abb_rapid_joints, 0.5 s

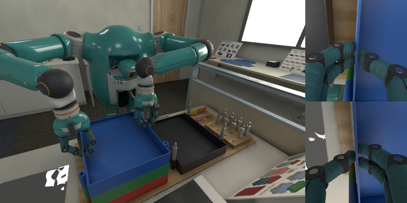R joints 86 61 -70 89 92 -83 -51, 528 -222 149, -1 7 -100, -13 99 7, 0, tips 0 -7 145, 12 7 147, -12 7 147. L joints 98 37 -79 95 -91 83 -3, 454 13 149, 1 0 -100, 13 -99 0, 0, tips 0 8 145, 12 -7 146, -12 -7 146. Torso joints 460. Base. Camera 929 -141 516, -83 32 -46, 35 94 2
T_ROB_R: MoveAbsJ [86.1,61.1,-70.0,89.3,92.1,-82.9,-50.8], vmax, fine, tool0;
T_ROB_R: g_MoveTo 0.0;
T_ROB_R: Set_thumb [0.0,-7.2,144.9];
T_ROB_R: Set_index [11.5,7.1,146.7];
T_ROB_R: Set_middle [-11.5,7.1,146.7];
T_ROB_L: MoveAbsJ [98.4,36.7,-78.9,95.4,-91.3,83.4,-3.4], vmax, fine, tool0;
T_ROB_L: g_MoveTo 0.0;
T_ROB_L: Set_thumb [0.0,7.5,144.8];
T_ROB_L: Set_index [11.5,-6.6,145.9];
T_ROB_L: Set_middle [-11.5,-6.6,146.3];
Set_torso [459.8];
Set_base [0.0,0.0,0.0];

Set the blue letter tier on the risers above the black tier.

T_ROB_R: MoveAbsJ [89.9,60.9,-68.0,89.9,94.3,-87.5,-48.8], vmax, fine, tool0;
T_ROB_R: Set_thumb [0.0,16.0,129.5];
T_ROB_R: Set_index [11.5,-14.5,135.0];
T_ROB_R: Set_middle [-11.5,-14.5,135.0];
T_ROB_L: MoveAbsJ [101.0,40.9,-75.9,98.6,-87.5,86.5,-3.2], vmax, fine, tool0;
T_ROB_L: Set_thumb [0.0,-17.5,129.8];
T_ROB_L: Set_index [11.5,11.6,135.6];
T_ROB_L: Set_middle [-11.5,12.7,135.0];
